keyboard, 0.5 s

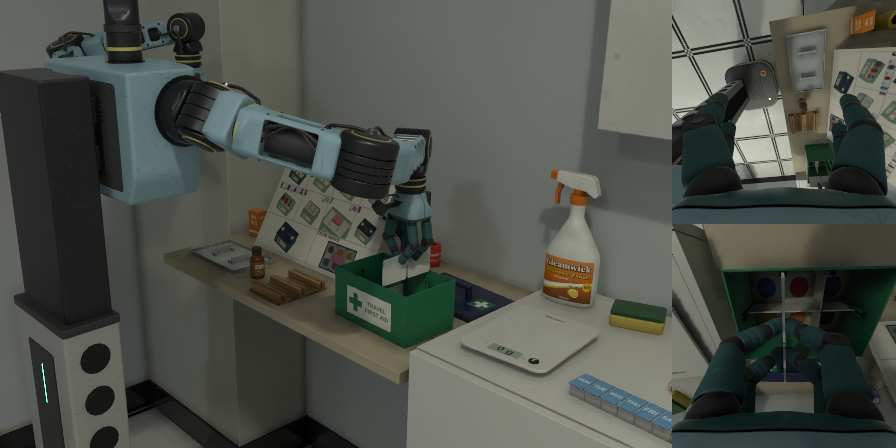R 141 513 1389, -1 100 2, -63 -2 78, 0, tips 19 -6 130, 19 6 130, -19 6 130, -19 -5 130. L -337 317 1742, 0 100 0, 84 0 55, 112, tips 19 66 131, 19 -66 131, -19 -66 131, -19 66 131. Base. Camera 669, 0 31 95, 100 0 0

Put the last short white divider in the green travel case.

R> f22
